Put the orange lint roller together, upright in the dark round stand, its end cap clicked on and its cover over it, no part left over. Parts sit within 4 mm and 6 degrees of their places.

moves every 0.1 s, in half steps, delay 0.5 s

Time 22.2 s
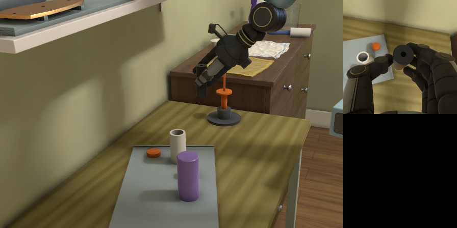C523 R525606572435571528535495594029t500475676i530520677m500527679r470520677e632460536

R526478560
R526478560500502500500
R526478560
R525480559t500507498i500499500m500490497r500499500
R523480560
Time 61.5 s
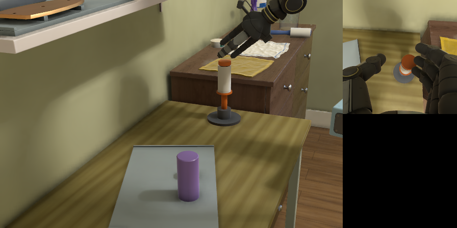C523 R545595609430566527539503592068t500453676i530544678m500545678r470544678e647458541

R450506408501488504500
R450512408501488501500
R454514409501486501500
R457516406501486501500
R461520405501488504500
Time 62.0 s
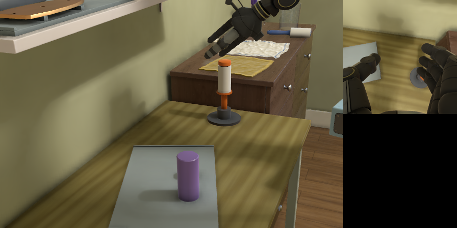C523 R531590585427565522530502595086t500444676i530554678m500554678r470554678e647457534

R464522402501488504500
R470526403501488501500
R474526404501488501500
R478530403501488501500
R480532402501488501500
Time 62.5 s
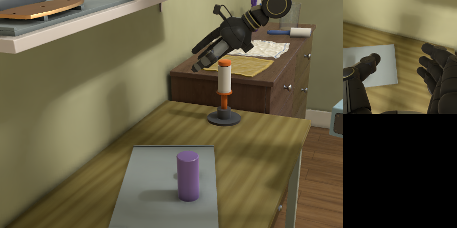C523 R519594559424563514519500598086t500444676i530554678m500554678r470554678e639458536

R482534402500490503500
R487536403500490503500
R489538403501490501500
R492540403501490501500
R495546406501492501500
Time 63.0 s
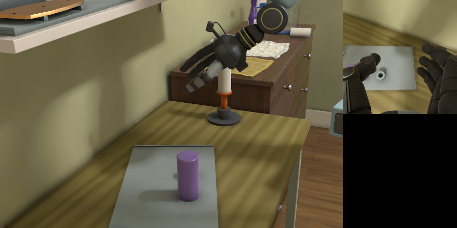C523 R512600535422562508509499600086t500444676i530554678m500554678r470554678e629460536

R499548414501492501500
R501548428
R502544446499496501500
R500534470499496501500
R500524492
